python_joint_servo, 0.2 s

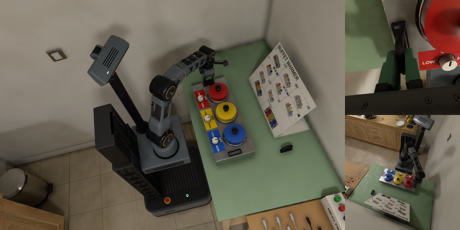R joints -39 15 96 0 69 38, 403 281 1008, -1 0 -100, 2 -100 0, 11. Torso joints 428. Base. Camera 221 -650 2240, -5 51 -86, 97 -20 -17
arm.servo_j([-0.685, 0.270, 1.671, 0.002, 1.209, 0.663])
arm.gripper.move(0.011)
torso.move(0.428)
base.move(0.000, 0.000, 0.000)

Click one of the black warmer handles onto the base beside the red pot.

arm.servo_j([-0.683, 0.275, 1.670, 0.006, 1.210, 0.660])
arm.gripper.move(0.000)
